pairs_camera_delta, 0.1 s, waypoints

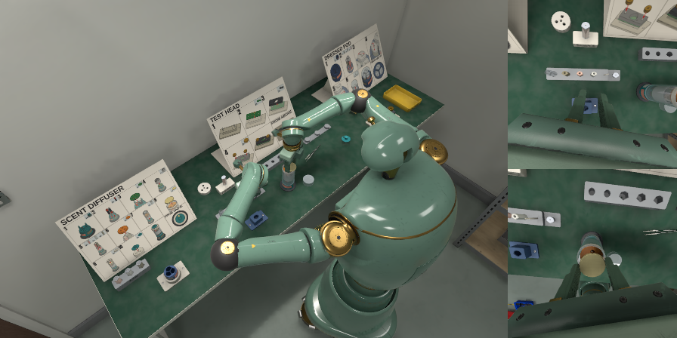R 151 -16 1376, 6 61 79, 53 -69 49, 45. L -19 87 1304, -11 32 94, 89 -40 24, 24. Base. Camera 2090, -6 -60 -79

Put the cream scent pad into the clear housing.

R: position x=-6 y=+0 z=+6 rotation rx=-0.1 ry=+0.1 rz=+0.5 grip=-7 | L: position x=+0 y=-1 z=+0 rotation rx=+0.0 ry=+0.2 rz=+0.6 | base forward=+0 left=+0 turn_left=-0.1
